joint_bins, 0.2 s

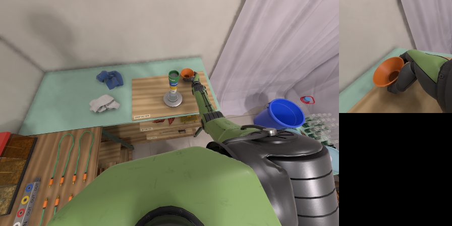R joints 27 13 44 -6 83, 707 -294 46, 75 44 -50, 51 -86 0, 59, tips 15 9 124, 24 85 125, 7 82 125, -10 41 58. Torso joints 805. Base. Camera 111 -14 719, 43 -10 -90, -22 -98 0

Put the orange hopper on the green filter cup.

124 128 138 121 129 119 128 128 128 128 128 128 128 128 128 128 128 128 128 128 128 128
